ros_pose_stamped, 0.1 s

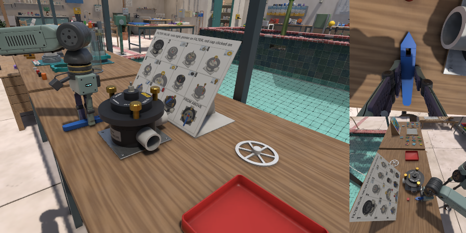R 550 159 21, 0 0 -100, 9 -100 0, 24. Camera 395 -466 331, 56 69 -45, 79 -62 3
pose: {position: {x: 0.5504, y: 0.1592, z: 0.0208}, orientation: {x: -0.999, y: -0.046, z: 0.002, w: 0.000}}
gripper: {position: 0.0239}

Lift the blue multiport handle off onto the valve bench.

pose: {position: {x: 0.5503, y: 0.1590, z: 0.0208}, orientation: {x: -0.999, y: -0.046, z: 0.003, w: 0.000}}
gripper: {position: 0.0401}
